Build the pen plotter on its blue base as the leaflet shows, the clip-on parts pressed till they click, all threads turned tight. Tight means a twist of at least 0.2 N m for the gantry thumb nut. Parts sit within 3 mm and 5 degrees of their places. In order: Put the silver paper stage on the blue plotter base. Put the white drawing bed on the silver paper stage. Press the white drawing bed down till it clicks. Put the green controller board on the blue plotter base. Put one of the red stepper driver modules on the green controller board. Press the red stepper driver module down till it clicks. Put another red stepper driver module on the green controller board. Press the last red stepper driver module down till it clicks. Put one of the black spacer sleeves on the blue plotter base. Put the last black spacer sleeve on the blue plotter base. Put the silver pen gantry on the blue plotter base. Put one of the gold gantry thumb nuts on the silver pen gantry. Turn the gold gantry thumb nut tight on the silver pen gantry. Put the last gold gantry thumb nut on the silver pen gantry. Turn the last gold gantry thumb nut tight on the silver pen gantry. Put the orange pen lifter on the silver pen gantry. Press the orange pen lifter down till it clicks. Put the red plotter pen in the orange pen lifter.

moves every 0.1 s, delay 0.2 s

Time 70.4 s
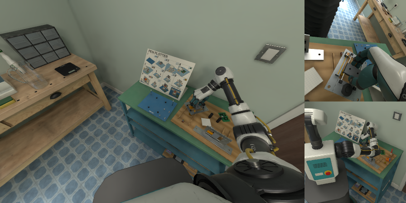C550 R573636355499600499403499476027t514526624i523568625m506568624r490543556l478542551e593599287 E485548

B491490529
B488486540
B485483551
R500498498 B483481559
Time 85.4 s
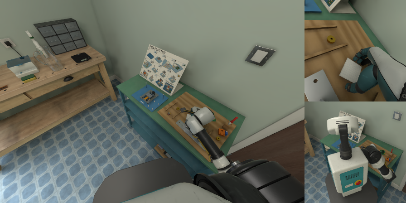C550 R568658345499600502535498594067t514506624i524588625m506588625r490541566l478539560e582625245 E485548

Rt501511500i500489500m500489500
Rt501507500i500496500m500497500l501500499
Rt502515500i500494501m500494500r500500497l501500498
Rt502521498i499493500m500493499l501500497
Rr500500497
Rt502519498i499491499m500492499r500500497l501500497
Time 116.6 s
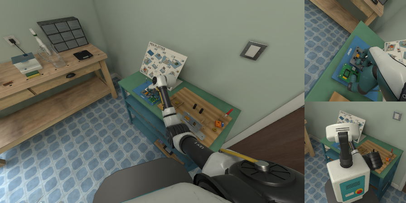C550 R502648387498600499428499569018t517524607i517570609m506544574r490541565l478540559e528616296 E485548

Rt498470508i500523505l501499500
Rt498481501i501512500
Rt498491498i500507499
hold
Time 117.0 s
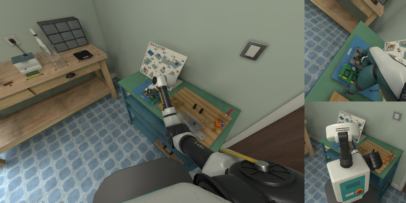C550 R502648388498600499428499569064t516493624i515600625m506544574r490541566l478539559e528616296 E485548

hold
hold
R509497498504501500500t500506501i500497501
R521496498508502500500t500517502i500488502
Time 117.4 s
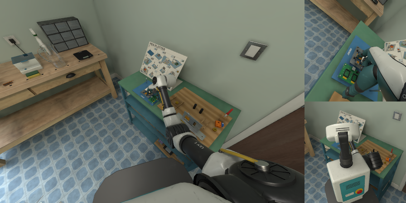C550 R502648388498600499428499569072t515488623i515606624m506544574r490541566l479539559e528616296 E485548

R535496497513502500500t500516501
R544495498516503501500t500513500i500486500
R552495497518504501500t500511500i500489500
R554494497517504500500t500514500i500489500
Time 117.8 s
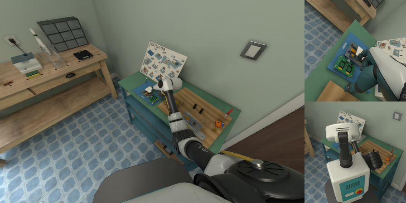C550 R513647387498599513430489570051t515503625i515594626m506544574r490541566l479539559e535621291 E485548

R554494498514503500500t500516500i500487500
R555493499510504499500i500488500
R556493500505504498500t500509500i500488500
R555493500502504498500t500508500i500488500
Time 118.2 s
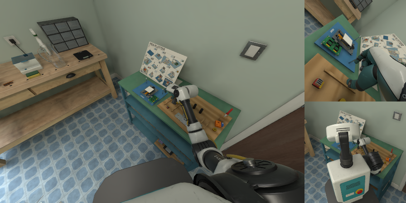C550 R535645388499594535433473570028t515519625i515579625m506544574r490541566l479539559e557626280 E485548

R555493500500504497500t500501499i500496499
R556493500500505497500t501508498i501491498m500500498r500500498l500500499
R555493501500505497500t500501500i500497500m500500501r500499500l500500501
R555493500500504497500t501507499i501492499m500500499r500500499l500500499
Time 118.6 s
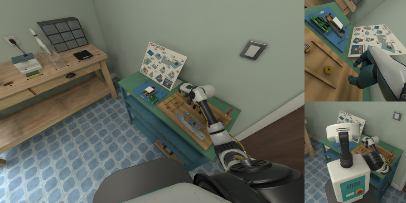C550 R560643388505593537437474573015t515526624i515568625m506544574r490541566l479539559e579619276 E485548

R555492500499504498500t500511497i501488497m500500497r500500497l501500497
R555493500498504498500t500501500i500499500m500500501r500500501l501500500
R553493501498504498500t500504499i500497499m500500499r499500500l500501500
R548493501498504498500t499493502i498508502m500500502r500500502l500500502
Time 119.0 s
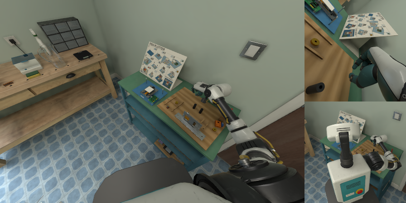C550 R584640388510593536441477577000t516535622i516557623m506544572r490540563l479539557e595607274 E485548

R538493500499503499500m500500501r500500501
R525495500499502499500i499506502
R512497499r500500501l500500501
hold
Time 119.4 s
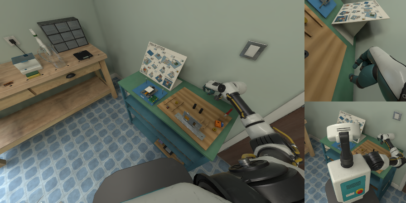C550 R603638389513593533444480580008t515530624i515563625m506543574r490540565l479539559e603597274 E485548

hold
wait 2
B500500499
B496498489
B490495471
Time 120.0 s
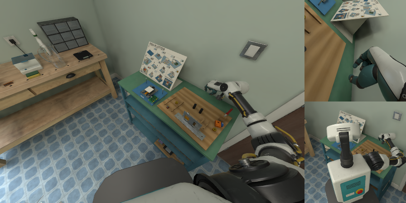C550 R605638389514594532444481581010t515529624i515565626m506543574r490540566l479539560e603596275 E485548

B484493456
B481492449
B483493453
B488495466
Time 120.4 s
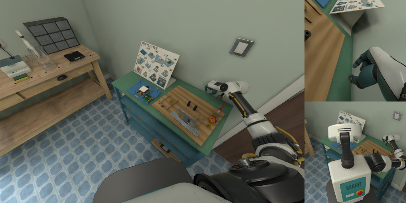C550 R605638388514594532444481581010t515529624i515565626m506543574r490540566l479539560e605595273 E485548

hold
hold
hold
hold
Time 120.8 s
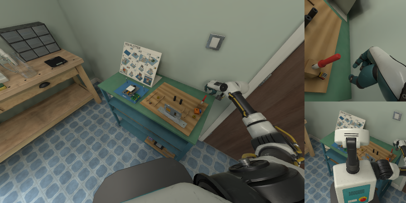C550 R604638389514593533444480581010t515529624i515565626m506543574r490540566l479539560e602596277 E485548

hold
hold
hold
hold
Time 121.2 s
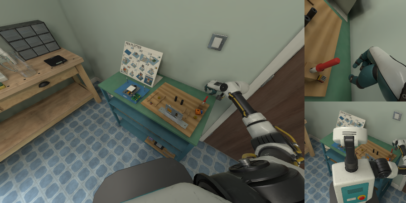C550 R605638388514594532444481581010t515529624i515565626m506543574r490540566l479539560e604596275 E485548

hold
hold
R499498498
R497496492
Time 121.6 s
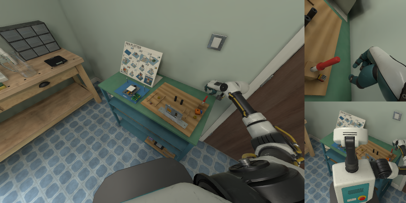C550 R605638389514594532444481581010t515529624i515565626m506543574r490540566l479539560e603596275 E485548

R494494484
R491491477
R489491473
R490498479
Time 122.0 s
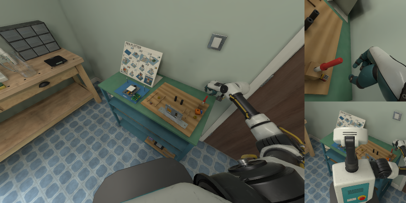C550 R603638386514594532444481581010t515529624i515565626m506543574r490540566l479539560e607593271 E485548

R493506488
R496506495
hold
hold
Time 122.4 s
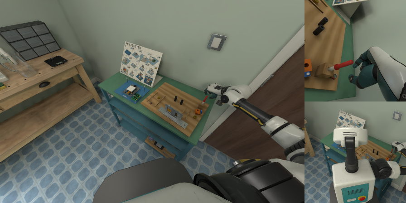C550 R600637378514593533444480581010t515529624i515565626m506543574r490540566l479539560e614582265 E485548

hold
hold
hold
R501502500498500501500
R502506502494500503500
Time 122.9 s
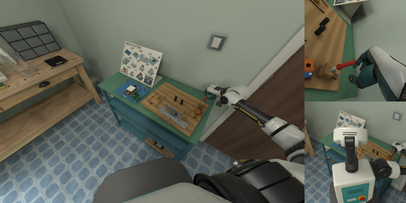C550 R600638377514594532444480581010t515529624i515565626m506543574r490540566l479539560e615582265 E485548

R501511503491500506500
R500515504488499508500
R501518504486499508500
R500520504486499508500
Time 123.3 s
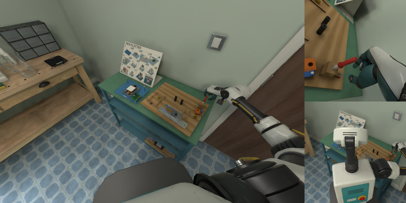C550 R601642378508597523445485582010t515529624i515565626m506543574r490540566l479539560e611588267 E485548

R499522502490499506500
R499521501495499503500
R499517499498500501500
R499511498
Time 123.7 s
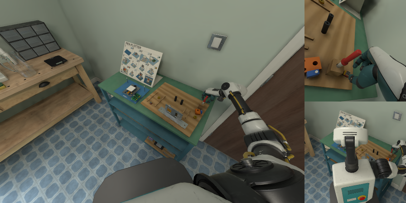C550 R601652379497600506445493583010t515529624i515565626m506543574r490540566l479539560e600598278 E485548

R500505498
hold
hold
hold
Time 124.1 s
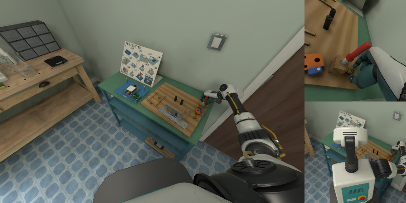C550 R601657379497600505445494583010t515529624i515565626m506543574r490540566l479539560e596601281 E485548

hold
hold
R500498498
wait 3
Rt500504501i500494500
hold
Rt500505500i501494500
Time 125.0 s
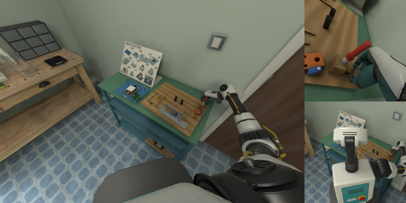C550 R601657379497600505445494584010t515529624i515565626m506543574r490540566l479539560e596601281 E485548

Rt500506500i501494500
Rt500506500i501494500
Rt500501499i500497499
Rt501505497i501494497m500500499r500500499l500500499
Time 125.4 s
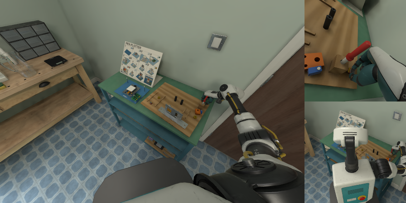C550 R601657379497600505445494584002t515534625i516559626m506543574r490540566l479539560e596601281 E485548

Rt501509496i501491496m500500497r500500497l501500497
R499498499
Rm500500497r500500497
Rm500500497r500500497l501500497
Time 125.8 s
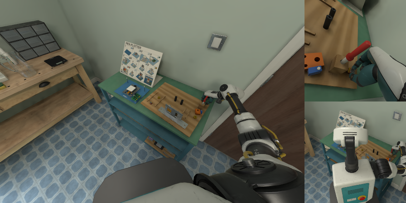C550 R601657379497600505445494584001t515534624i516557625m506544572r490540564l479539558e596601281 E485548

Rm500500497
Rm500500497r500500497
R499492499m500500497r500500497l500500498
R499483499
R499470499m500500497r500501497l500500498
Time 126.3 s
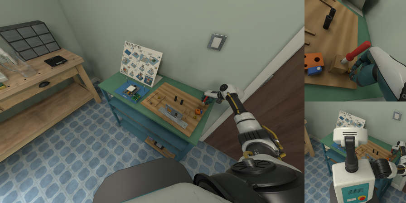C550 R601657379497600505445494584001t515534624i516557625m507544568r490540561l479539555e596601281 E485548

R499458498
R500448499m500500497l500501499
R500445499
R496446496499497500500m500501498r499501499l500501499
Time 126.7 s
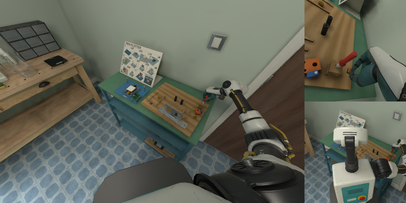C550 R601646379497600505445494584001t515534624i516557625m507544565r491541558l479539553e601596279 E485548

R491451491499491500500
R486463487500486500500
R483477485500483500500r500502499l500501499
R481489484499482500500
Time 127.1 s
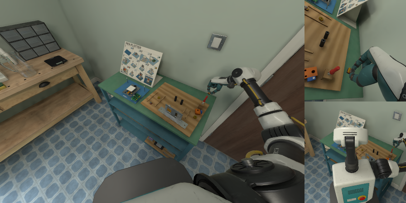C550 R599624378497600504441495580002t515534624i516557625m507545563r490541557l479540552e608585278 E485548

R481494483499481500500
R481497483499481500500
R481498483499481500500
R480498483499481501500
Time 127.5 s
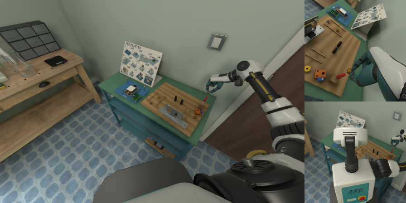C550 R592618371496600503422495562002t515534624i516557625m507545563r490543556l478541551e610580278 E485548

R480498483499481501500
R481499483499481500500
R481499483499482500500
R481498483499482501500
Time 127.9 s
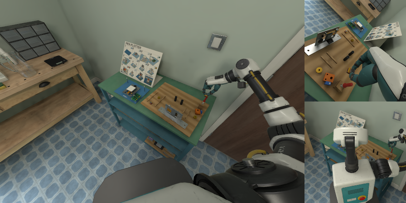C550 R584618364495600501408495538002t515534624i516557625m507545563r490543556l478541551e609582279 E485548

R481498483499481501500
R481500483499481500500
R481501484499481500500
R481509483499482501500
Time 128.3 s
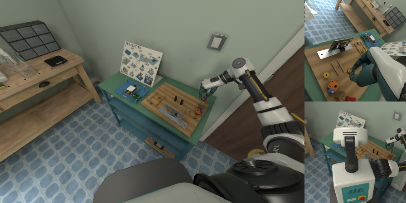C550 R576618358495600499401495512002t515534624i516557625m507545563r490543556l478541551e607585281 E485548

R481520484499483501500
R486531487499486501500
R492540493
R497540497500498500500
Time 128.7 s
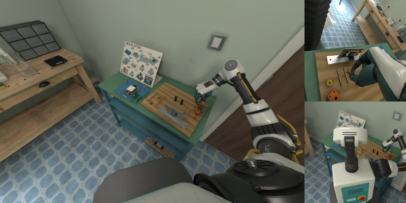C550 R569623351495600496401495485002t515534624i516557625m507545563r490543556l478541551e602592283 E485548

R499529499
R500516499
hold
hold
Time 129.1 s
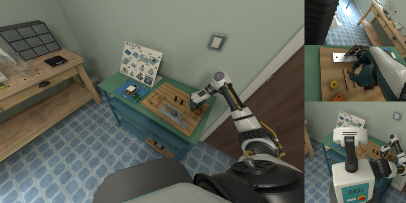C550 R567639349495600496403494478002t515534624i516557625m507545563r490543556l478541551e596601282 E485548

hold
R499498499 B500500503
B502499511
B503498523
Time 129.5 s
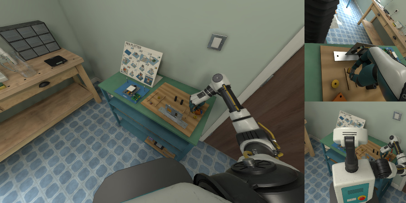C550 R567641349495600496403494478002t515534624i516557625m507545563r490543556l478541551e595602282 E485548

B505497536
B507497547
B509496556
B510496565
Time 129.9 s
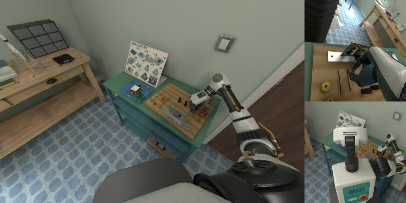C550 R567641350495600496403494478002t515534624i516557625m507545563r490543556l478541551e595602282 E485548

B510495571
B511495574
B511495577
B511495578
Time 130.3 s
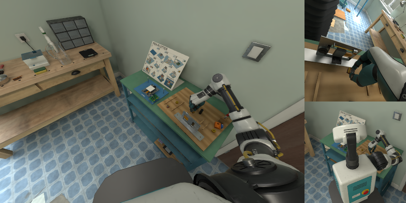C550 R567641349495600496403494478002t515534624i516557625m507545563r490543556l478541551e595602281 E485548

B511495573
B511495571
B509496563
B508496556
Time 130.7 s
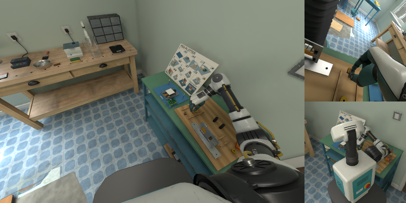C550 R567641349495600496403494478002t515534624i516557625m507545563r490543556l478541551e595602282 E485548

B507497545
B505498534
B503498522
B501499510
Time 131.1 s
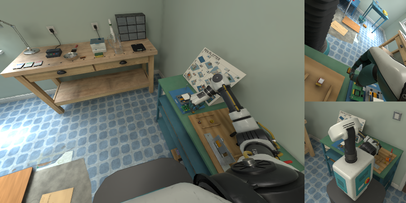C550 R567641349495600496403494478002t515534624i516557625m507545563r490543556l478541551e595602281 E485548

hold
hold
hold
hold
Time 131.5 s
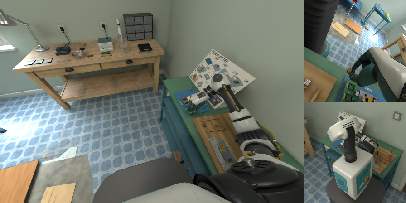C550 R567641349495600496403494478002t515534624i516557625m507545563r490543556l478541551e596601281 E485548

R501503507
R504508516501500499500
R506514525
R506517529501499498500
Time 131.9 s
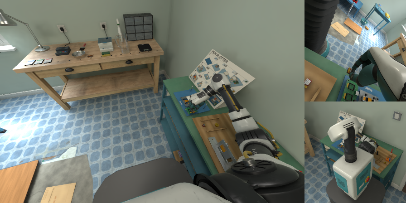C550 R567642351495600496403494478002t515534624i516557625m507545563r490543556l478541551e594602283 E485548

R503517522
R501514512
R501507503
hold
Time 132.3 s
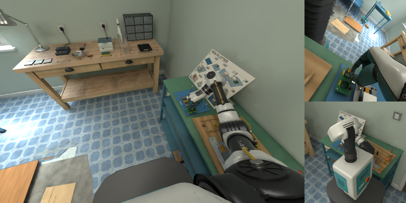C550 R570649361496600496403495478002t515534624i516557625m507545563r490543556l478541551e582604294 E485548

R500498498
hold
hold
hold
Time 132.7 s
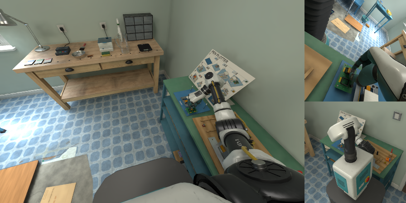C550 R570651362497600497403496478002t515534624i516557625m507545563r490543556l478541551e580604295 E485548

R499498499
R499498500t502509498
hold
hold
R499498498
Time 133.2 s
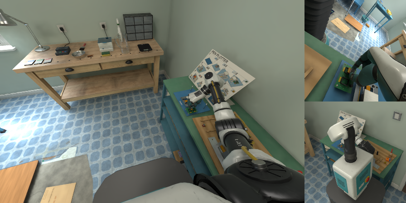C550 R570651363497600497403496478002t515534624i516557625m507545563r490543556l478541551e579604295 E485548

hold
R498499498500499500500
R496500498500498499500
R495501498500498499500
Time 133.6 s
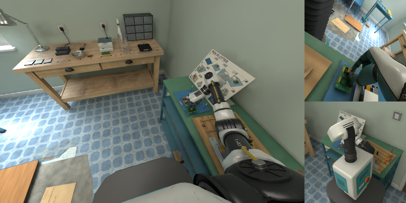C550 R570651362497600497403496477002t516535624i516557625m507545563r490543556l478541551e579604295 E485548

R497502498
R499502498
R500503498
hold
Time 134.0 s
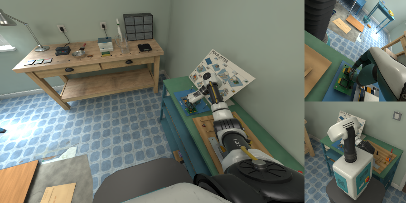C550 R569653362498600497403497475002t516535624i516557625m507545563r490543556l478541551e578605296 E485548

R499500499
hold
hold
hold
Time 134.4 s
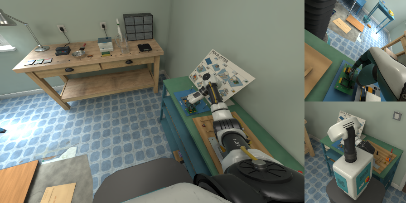C550 R569654362498600497403497475002t516535624i516557625m507545563r490543556l478541551e578605296 E485548

hold
R500499498
hold
R499499498
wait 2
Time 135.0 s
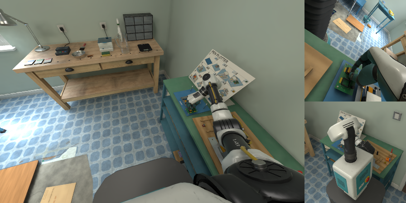C550 R569654362498600497403497475002t516535624i516557625m507545563r490543556l478541551e578605296 E485548

Rt500504499i500496499
Rt500501500i500499500
Rt500498500i500502500
Rt500496500i499504500
